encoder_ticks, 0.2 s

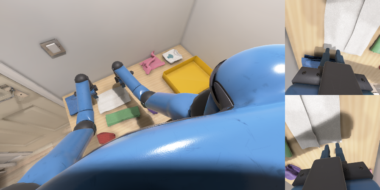R joints -14 30 63 0 -93 -76, 596 -90 69, 0 0 -100, 100 0 0, 22. L joints -8 27 67 0 -94 -82, 595 144 69, 0 0 -100, -100 -1 0, 22. Torso joints 726. Base. Camera 86 -27 851, 40 -19 -89, -43 -90 0
1892,2386,2768,2048,993,1180,22,1958,2361,2809,2047,976,1119,22,726,0,0,2048

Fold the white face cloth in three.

1892,2386,2768,2048,992,1180,22,1957,2361,2810,2047,974,1119,22,726,0,0,2048
